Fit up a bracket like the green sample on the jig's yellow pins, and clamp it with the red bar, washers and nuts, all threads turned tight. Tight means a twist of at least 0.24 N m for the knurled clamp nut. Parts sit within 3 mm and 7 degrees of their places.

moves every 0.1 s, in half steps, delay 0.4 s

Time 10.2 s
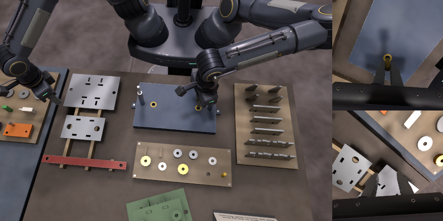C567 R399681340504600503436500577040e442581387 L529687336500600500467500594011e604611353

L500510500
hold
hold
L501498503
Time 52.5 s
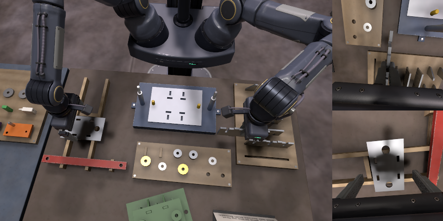C567 R421687317500600500490500400108e432588384 L557671304500600499510501600006e616624354

L407502552e439502467
L405504551e432500469
L412508549e433502472
L422514546
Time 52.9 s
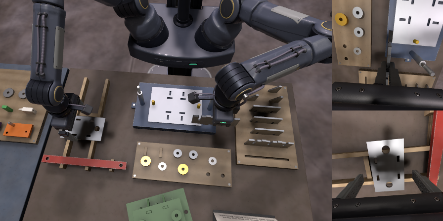C567 R421687317500600500490500400108e432588384 L536672315500600500510500600006e607622349

L438524536
L458528524
L479526514
L494518504
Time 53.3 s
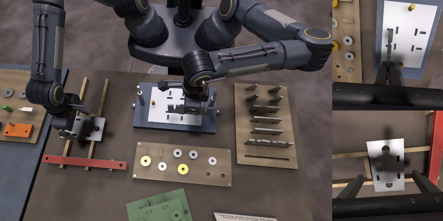C567 R421687317500600500490500400108e432588384 L514675327500600500510500600006e589622341

L501510503
hold
hold
hold
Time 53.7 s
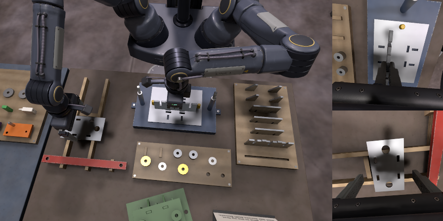C567 R421687317500600500490500400108e432588384 L506680331500600500510500599006e584623339

hold
hold
L502496501
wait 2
L502496501
hold
L501498503
L503508503
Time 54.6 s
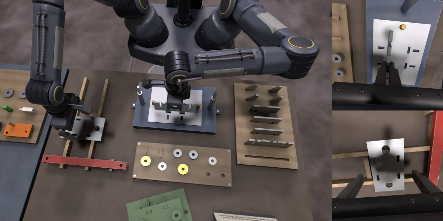C567 R421687317500600500490500400108e432588384 L506682331500600500510500599006e585624339

L503518503e504518495
L504520501502500501500
L504516501
L502508501
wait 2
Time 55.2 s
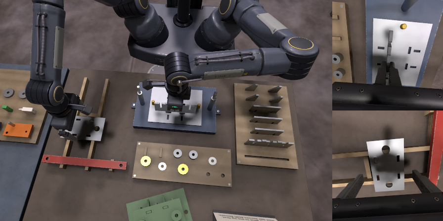C567 R421687317500600500490500400108e432588384 L507684331500600499510501599006e585626338

L501502503500500500514
hold
hold
hold
